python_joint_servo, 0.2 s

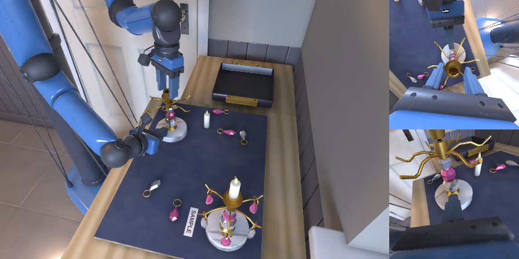R joints 29 -5 74 63 -90 67, 398 -164 52, 28 86 -43, 95 -31 1, 0. L joints -43 19 93 5 -111 99, 410 -114 193, -4 -8 -100, -81 58 -1, 48. Torso joints 833. Base. Camera 634 -731 668, -16 69 -71, 98 22 0
right.servo_j([0.499, -0.084, 1.298, 1.096, -1.574, 1.164])
right.gripper.move(0.000)
left.servo_j([-0.744, 0.338, 1.627, 0.093, -1.945, 1.726])
left.gripper.move(0.048)
torso.move(0.833)
base.move(0.000, 0.000, 0.000)

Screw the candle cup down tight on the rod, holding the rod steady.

right.servo_j([0.494, -0.083, 1.293, 1.086, -1.564, 1.166])
left.servo_j([-0.782, 0.348, 1.600, 0.006, -1.946, 1.723])
left.gripper.move(0.008)
